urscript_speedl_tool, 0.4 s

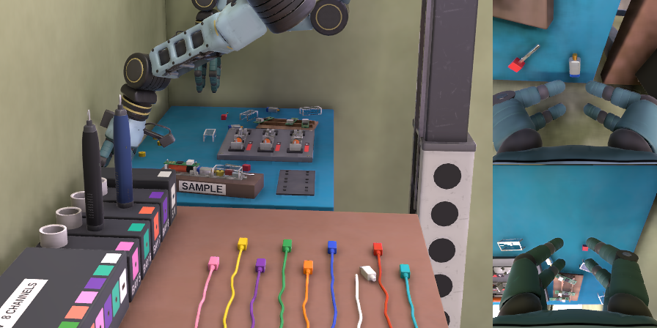R -98 429 2046, 0 100 1, 9 -1 100, 31, tips 18 -24 131, 19 24 131, -19 24 131, -19 -23 131. L -264 493 1494, -38 93 2, -5 0 -100, 23, tips 19 20 109, 19 -19 110, -19 -20 109, -19 20 109. Base. Camera 526, 0 30 95, 100 0 0

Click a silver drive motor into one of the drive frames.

speedl(in_tool([0.000, 0.000, 0.000, 0.00, 0.00, 0.00]), a=5) # right
rq_move(184) # right
set_thumb([0.000, 0.000, 0.000]) # right
set_index([0.000, 0.000, 0.000]) # right
set_middle([0.000, 0.000, 0.000]) # right
set_ring([0.000, 0.000, 0.000]) # right
speedl(in_tool([0.022, -0.002, 0.055, 0.00, 0.00, 0.00]), a=5) # left
rq_move(202) # left
set_thumb([0.000, 0.000, 0.000]) # left
set_index([0.000, 0.000, 0.000]) # left
set_middle([0.000, 0.000, 0.000]) # left
set_ring([0.000, 0.000, 0.000]) # left
set_base([0.000, 0.000, 0.000])
